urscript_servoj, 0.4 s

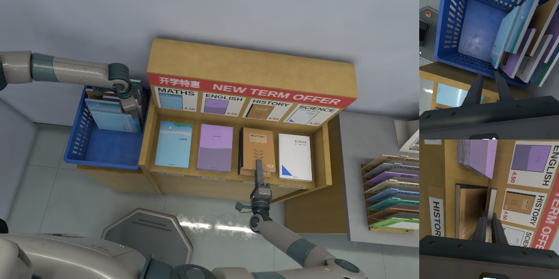R joints 25 68 -91 100 106 54 54, 528 -444 191, 96 12 -25, 25 2 97, 12. L joints 81 26 -108 92 81 -68 13, 609 116 248, 0 -1 -100, 83 56 0, 33. Torso joints 870. Base. Camera 194 -207 1248, 35 -1 -94, 21 -97 9
servoj([0.4441, 1.1870, -1.5881, 1.7445, 1.8559, 0.9411, 0.9393]) # right
rq_move(232) # right
servoj([1.4167, 0.4579, -1.8776, 1.6119, 1.4059, -1.1922, 0.2264]) # left
rq_move(190) # left
set_torso([0.870])
set_base([0.000, 0.000, 0.0000])

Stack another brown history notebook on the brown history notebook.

servoj([0.4417, 1.1838, -1.5880, 1.7411, 1.8529, 0.9469, 0.9389]) # right
rq_move(254) # right
servoj([1.4023, 0.4483, -1.8841, 1.5939, 1.3913, -1.1859, 0.2442]) # left
set_base([0.000, 0.000, -0.0001])
